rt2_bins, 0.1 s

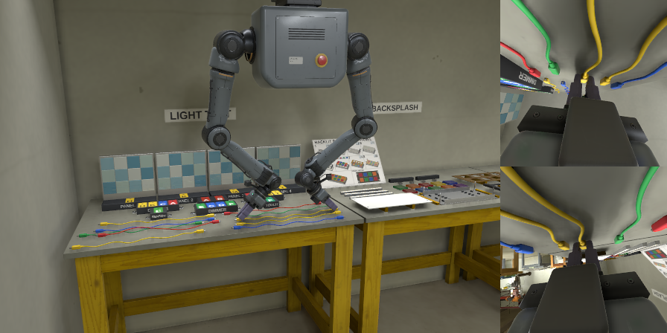R 193 -267 24, -1 -71 -70, 100 -1 0, 12. L 191 181 24, -1 69 -72, -100 -2 0, 12. Base. Camera -1344 529 595, 95 -24 -21, -25 -97 -2

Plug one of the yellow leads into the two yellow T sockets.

0 135 131 135 138 127 120 255 133 122 135 118 128 133 255 128 128 128
